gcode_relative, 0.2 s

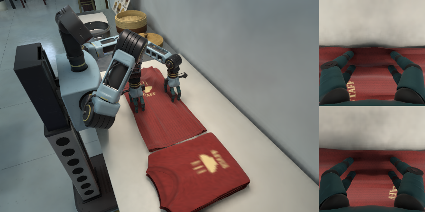R 289 33 801, 0 0 -100, 0 100 0, 79, tips 18 -48 131, 19 48 131, -19 48 131, -19 -48 131. L 507 33 801, -1 0 -100, -1 -100 0, 80, tips 18 48 131, 19 -48 131, -19 -48 131, -19 48 131. Base. Camera 63 -820 1595, 29 68 -68, 92 -40 -1

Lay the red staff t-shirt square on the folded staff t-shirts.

T1 G91 G1 X-0.1 Y-0.1 Z-3.4 A0.2 B0.0 C0.0 S79.8
T2 G91 G1 X-0.6 Y0.2 Z-2.8 A0.0 B-0.2 C0.0 S80.0
